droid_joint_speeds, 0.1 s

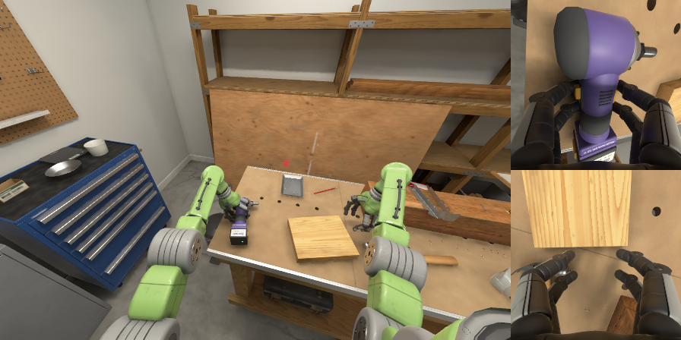R joints 33 25 55 26 69 -145 27, 541 -447 83, 0 21 -98, 100 1 0, 60, tips 19 -38 147, 18 38 147, -18 38 147, -18 -38 147. L joints -6 29 54 7 58 -110 131, 630 36 35, -4 -39 -92, -1 -92 39, 44, tips 19 35 146, 18 -25 146, -18 -27 146, -18 29 146. Torso joints 748. Base. Camera 124 -6 706, 78 -4 -62, -5 -100 0

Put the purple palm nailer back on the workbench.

[0.00, 0.00, 0.00, 0.00, 0.00, 0.00, 0.00, 0.53, 0.000, 0.000, 0.000, 0.000, 0.000, 0.000, 0.000, 0.000, 0.000, 0.000, 0.000, 0.000, 0.00, 0.00, -0.06, 0.02, -0.03, 0.06, -0.04, 0.77, 0.000, 0.000, 0.000, 0.000, 0.000, 0.000, 0.000, 0.000, 0.000, 0.000, 0.000, 0.000, 0.000, 0.000, 0.000, 0.00]
